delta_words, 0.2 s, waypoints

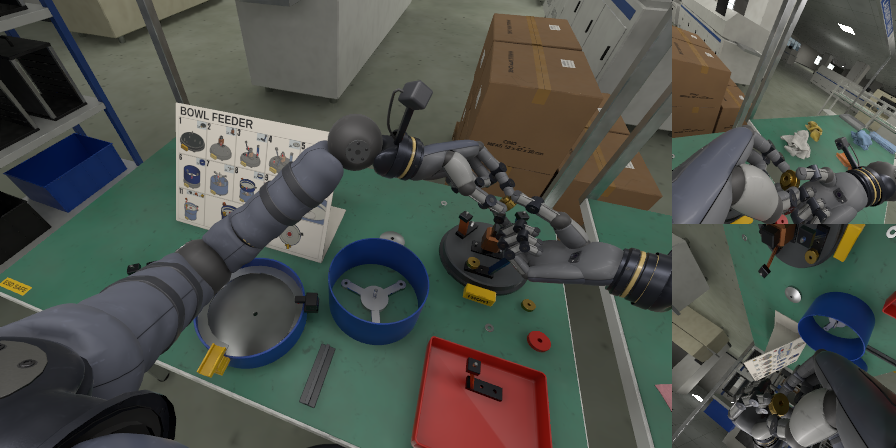R 242 305 307, -70 -42 58, -29 91 31, 12, tips 15 27 125, 15 65 126, 7 43 74, -10 40 66, -21 39 59. L 233 298 316, 69 42 -59, -67 5 -75, 9, tips 16 -31 124, 16 -65 125, 7 -45 62, -10 -43 56, -22 -42 51. Base. Head 20 48. Camera 1439, 0 74 67, 100 0 0

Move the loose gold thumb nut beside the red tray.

R right 0 close 12t500510497i501490496m500500498r500500498l500500498 L right 0 close 9t502484495i502516495m500500500r500500500l500500500 B500500500
